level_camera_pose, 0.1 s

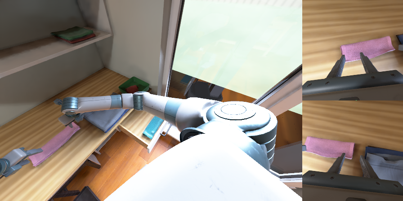R -498 610 321, -47 87 13, 48 14 86, 58. L -634 611 118, -29 87 40, 62 -15 77, 58. Base. Head -38 50. Camera 1492, 0 77 64, 100 0 0
R375653330453587513548514586058 L341653280471587540562485577058 B500500500 E500500

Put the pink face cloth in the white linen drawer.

R367654328450586513548515587058 L333654277469586542562485577058
